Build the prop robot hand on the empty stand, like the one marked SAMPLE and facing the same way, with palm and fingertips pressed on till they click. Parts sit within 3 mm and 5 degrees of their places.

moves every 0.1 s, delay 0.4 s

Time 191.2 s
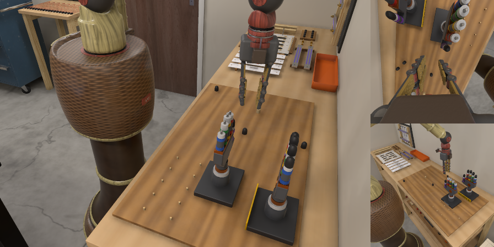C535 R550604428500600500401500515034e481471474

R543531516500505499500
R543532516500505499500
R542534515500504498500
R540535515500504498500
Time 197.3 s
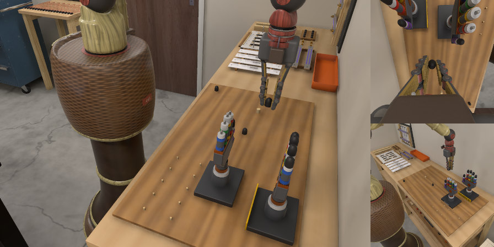C535 R558600424501600499407501536018e485474472

R461496481
R472500487
R482500492500501501500
R492500497
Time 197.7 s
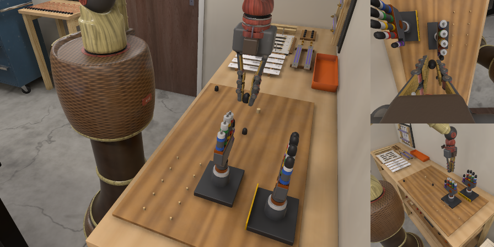C535 R539592414501600499407501538018e473466471

R497499500
hold
hold
R499498501
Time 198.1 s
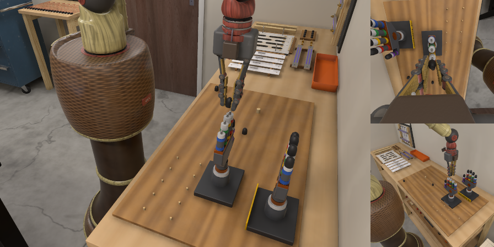C535 R529592409500600500408500538018e467464469

hold
R500499501
hold
hold
hold
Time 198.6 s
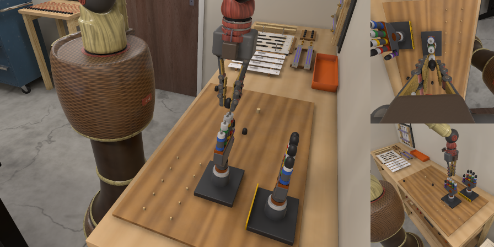C535 R528592409500600499408500539018e467464469

R499503502499500500491
R499508502499500500491
R499510502500500500491
R499508501
R499506500
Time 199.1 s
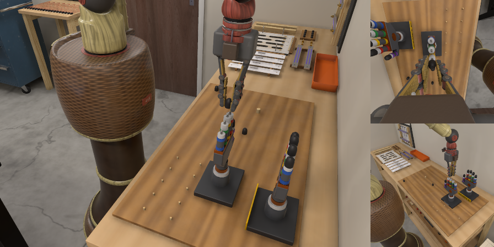C535 R529592409500600499408500539018e467464469

R499504501
R499503501
R499503502
R499503501
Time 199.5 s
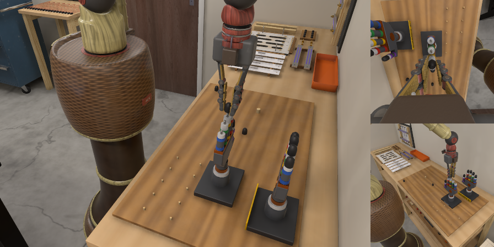C535 R529596409500600499408500539018e468465468

hold
hold
hold
R499505502
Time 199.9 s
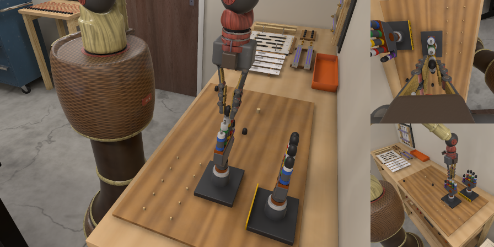C535 R529598409500600499408500539017e469466468

R499509501
R499511501
R499511501
R499509501
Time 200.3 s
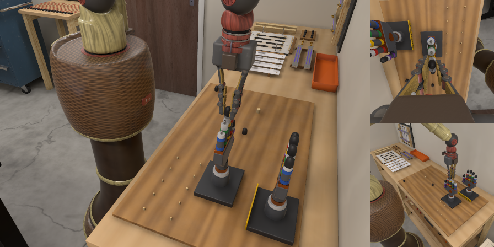C535 R529599409500600499408500539017e469466467

hold
hold
R499505501
R499502501
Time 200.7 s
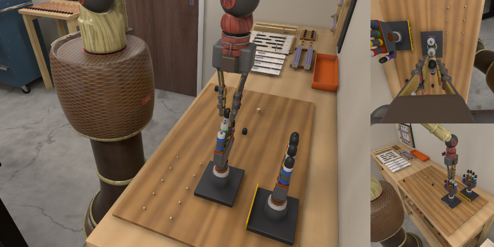C535 R529600409500600499408500539017e470467467

R499499501
R499497501
hold
hold
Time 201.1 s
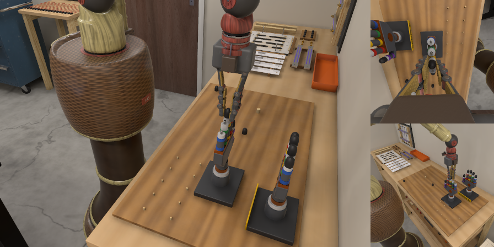C535 R529600409500600499408500539017e470468466

hold
R499497501499500500512
hold
hold
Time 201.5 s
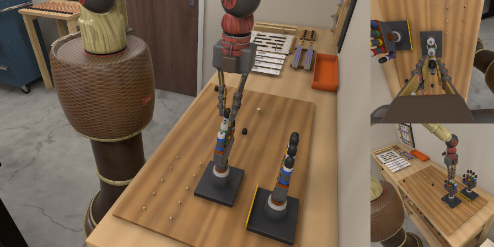C535 R529600409499600499408500539017e470467467

hold
hold
hold
hold
hold
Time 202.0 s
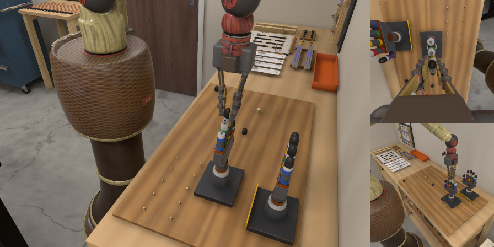C535 R529600409499600499408500539018e469467467

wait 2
R499487502
R499476503
R504469511
R508474522500500500505
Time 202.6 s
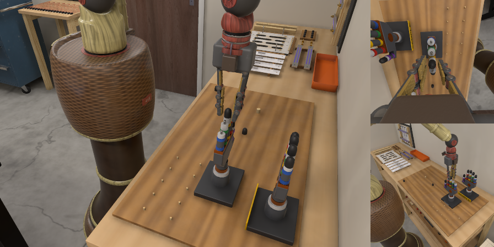C535 R529600408499600499408500539029e469467467

R515491535500501500500
R520510543501502500500
R521524546501502500500
R521527544501502500500
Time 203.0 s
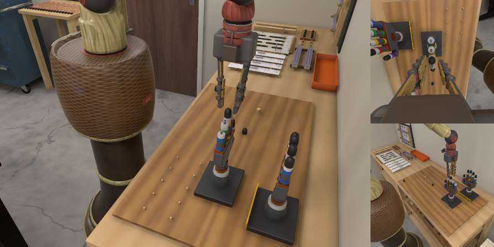C535 R529593410500600498408500539029e467463470

R518531543501502499500
R517532542500503499500
R516534540500503499500
R516535539501503499500
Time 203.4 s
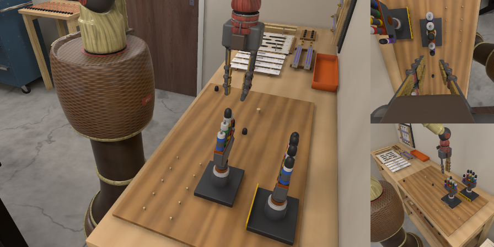C535 R537594426499600499409500541034e470463477

R516537537501503499500
R515539535501503499500
R515540533501503499500
R514541532501503499500
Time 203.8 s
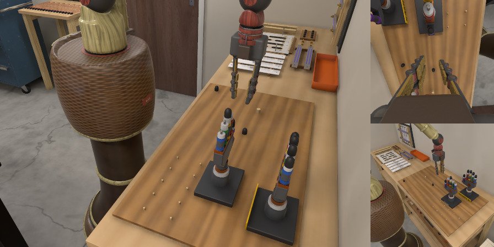C535 R544608443499600499410500544034e478467481

R512543530
R511544527500502499500
R508542521500502499500
R506537514
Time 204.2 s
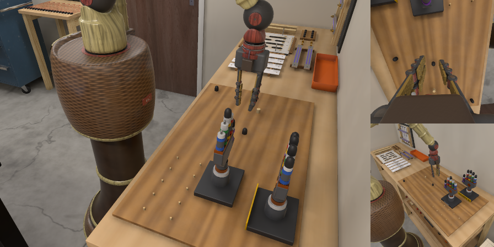C535 R551624458499600499412499548034e489476484

R502527507501501498500
R499518503
R498507500
hold
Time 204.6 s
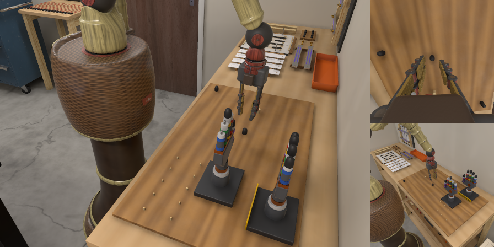C535 R556642469499600499414499551034e500487488

hold
hold
hold
hold
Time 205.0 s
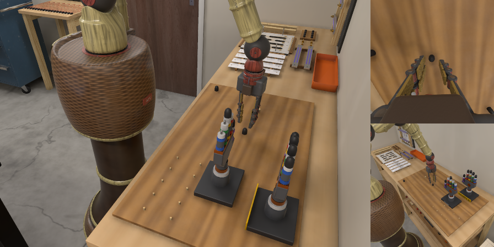C535 R557652471500600500414500551034e504494487

R499498499
R499498498
hold
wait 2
R499506500
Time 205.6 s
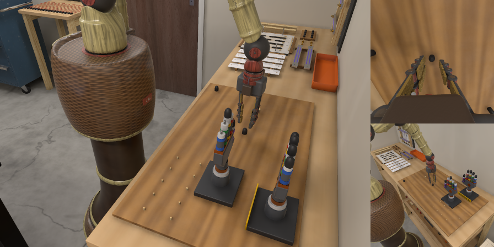C535 R557651471500600500414500551034e503493487

R499515500
R498521500
R499520499
R498516500
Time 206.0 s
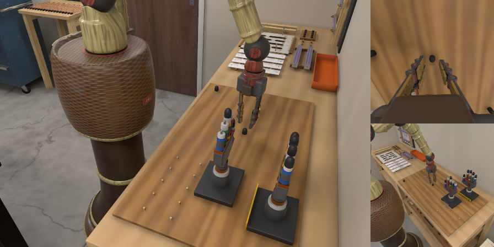C535 R557651471500600500414500551034e504494487

R498510500
R498503500
hold
hold
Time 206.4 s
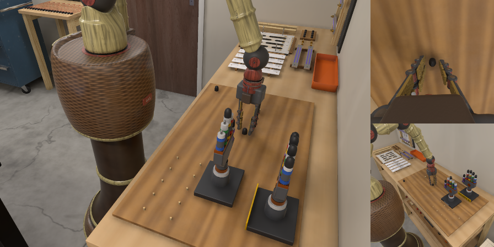C535 R557660471500600500414500551034e507499486

R499499499500500500481
hold
hold
hold
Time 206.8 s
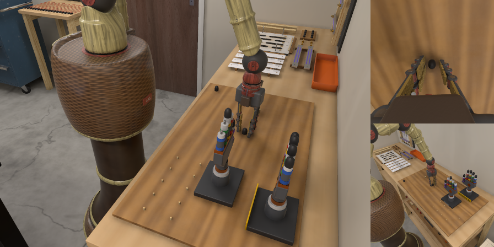C535 R557662471500600500414500551034e508502486

hold
hold
hold
R499498500
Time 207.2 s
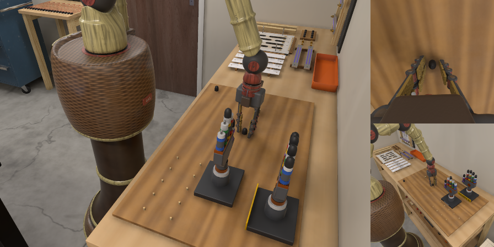C535 R557662471500600500414500551034e508502486

hold
hold
R498488499
R497476496
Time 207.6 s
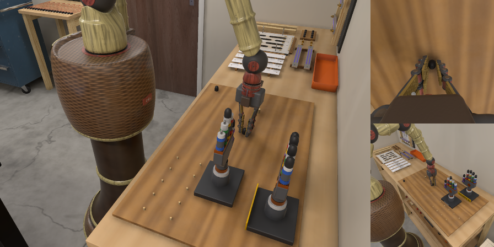C535 R557662471500600500414500551018e508502486

R495463490
R491456485
R490451479
R488450476
R488451475
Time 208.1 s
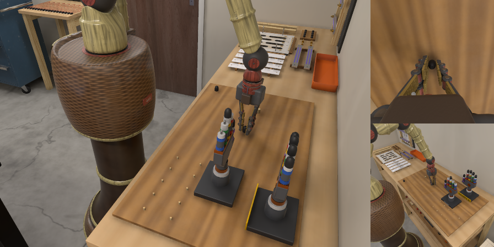C535 R557658470500600500414500551018e506498486

R487452474
R487452473
R487452471
R485453470500501501500
